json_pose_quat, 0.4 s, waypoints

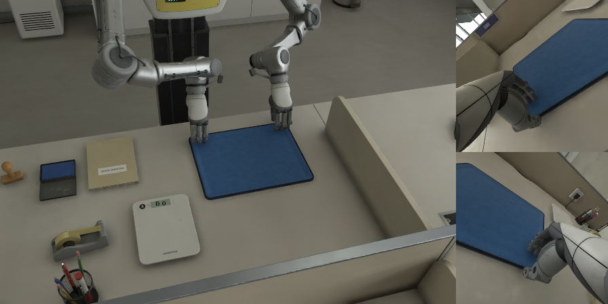R 402 -15 25, 0 0 -100, 99 -17 0, 34, tips 14 26 134, 25 76 136, 6 76 135, -11 77 131. L 399 259 25, 0 0 -100, -100 -1 0, 35, tips 14 -25 134, 25 -76 135, 6 -76 135, -11 -77 131. Camera 1497 -243 1101, -66 20 -72, 25 97 4
{"right": {"position": [0.402, -0.015, 0.025], "rotation": [0.000, -0.764, -0.645, 0.002], "gripper": 0.034, "thumb": [0.014, 0.026, 0.134], "index": [0.025, 0.076, 0.136], "middle": [0.006, 0.076, 0.135], "ring": [-0.011, 0.077, 0.131]}, "left": {"position": [0.399, 0.259, 0.025], "rotation": [0.001, 0.710, -0.704, 0.000], "gripper": 0.035, "thumb": [0.014, -0.025, 0.134], "index": [0.025, -0.076, 0.135], "middle": [0.006, -0.076, 0.135], "ring": [-0.011, -0.077, 0.131]}}

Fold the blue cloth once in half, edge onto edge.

{"right": {"position": [0.402, -0.015, 0.020], "rotation": [0.001, -0.764, -0.645, 0.002], "gripper": 0.035, "thumb": [0.014, 0.025, 0.134], "middle": [0.006, 0.076, 0.136]}, "left": {"position": [0.399, 0.259, 0.019]}}
